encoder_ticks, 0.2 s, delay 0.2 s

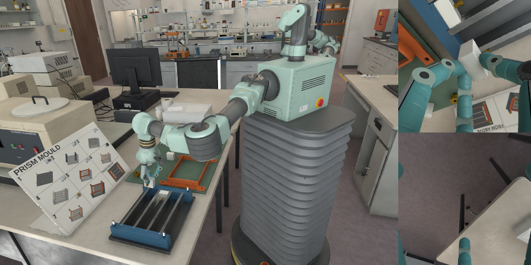R joints 107 66 -65 134 -114 147 153, 284 -299 373, 0 0 -100, 72 70 0, 142, tips 0 -82 147, 71 41 147, -71 41 147. L joints 104 120 -109 110 -131 98 93, 180 629 119, 7 5 -100, -65 76 -1, 11, tips 0 27 146, 5 -4 146, -6 -3 145. Torso joints 351. Base. Camera -598 861 692, 76 -47 -44, -55 -84 -6
3265,2798,1309,3575,751,3723,3793,142,0,-82,147,71,41,147,-71,41,147,3234,3409,809,3302,555,3167,3101,11,0,27,146,5,-4,146,-6,-3,145,351,0,0,2048

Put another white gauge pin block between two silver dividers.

3265,2798,1309,3575,750,3723,3793,142,0,-82,147,71,41,147,-71,41,147,3234,3427,783,3292,556,3131,3087,9,0,12,140,-11,6,133,11,7,133,351,0,0,2048
